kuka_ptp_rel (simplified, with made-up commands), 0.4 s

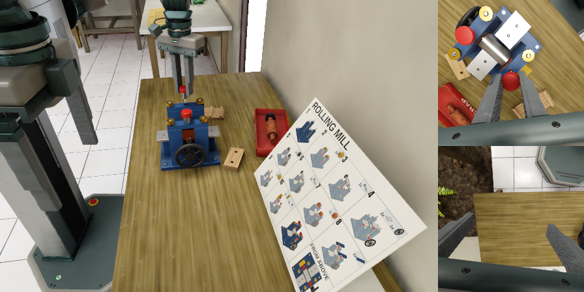R joints 12 110 6 124 -63 93 -146, 369 -477 1139, 0 0 -100, 0 100 0, 128. L joints 112 17 -105 116 106 -74 156, 473 6 1017, 0 0 -100, -88 48 0, 28. Torso joints 696. Base. Camera 593 -789 1424, -1 79 -62, 100 2 0

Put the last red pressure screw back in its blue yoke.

R: PTP_REL {A1 -0.14, A2 0.12, A3 0.14, A4 0.06, A5 0.07, A6 -0.08, A7 0.08}
L: PTP_REL {A1 0.01, A2 0.10, A3 -0.02, A4 0.08, A5 -0.02, A6 0.03, A7 -0.02}
L: GRIP(18.1)
